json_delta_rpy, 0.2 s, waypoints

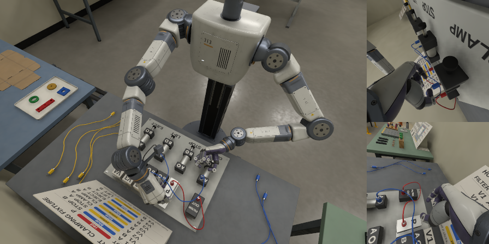R 670 80 150, -28 19 -94, 55 83 0, 20, tips 15 22 124, 15 72 125, 6 43 74, -10 40 66, -21 39 59. L 492 162 78, 95 17 -27, -17 98 2, 17, tips 17 -24 106, 17 -69 107, 7 -44 73, -10 -39 64, -22 -40 57. Base. Camera 814 211 897, -51 -26 -82, -50 87 3

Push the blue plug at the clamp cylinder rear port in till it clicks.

{"right": {"position": {"x": -23.3, "y": 14.3, "z": -1.2}, "rotation": {"roll": -0.2, "pitch": 0.2, "yaw": 2.3}, "thumb": {"thumb_x": 0.0, "thumb_y": -0.5, "thumb_z": 0.3}, "index": {"index_x": 0.0, "index_y": 0.1, "index_z": 0.0}, "middle": {"middle_x": -0.1, "middle_y": 0.2, "middle_z": 0.0}, "ring": {"ring_x": -0.1, "ring_y": -0.1, "ring_z": 0.0}, "little": {"little_x": -0.5, "little_y": 0.1, "little_z": -0.2}}, "left": {"position": {"x": -11.0, "y": -0.2, "z": 14.8}, "rotation": {"roll": -0.3, "pitch": 5.0, "yaw": 0.0}, "thumb": {"thumb_x": -0.7, "thumb_y": -0.3, "thumb_z": -0.1}, "index": {"index_x": 0.0, "index_y": -0.1, "index_z": 0.0}, "middle": {"middle_x": 0.0, "middle_y": 0.4, "middle_z": 1.1}, "ring": {"ring_x": -0.1, "ring_y": -0.1, "ring_z": 1.0}, "little": {"little_x": 0.0, "little_y": 0.0, "little_z": 1.6}}, "base": {"forward": 0.0, "left": 0.1, "turn_left": 0.0}}
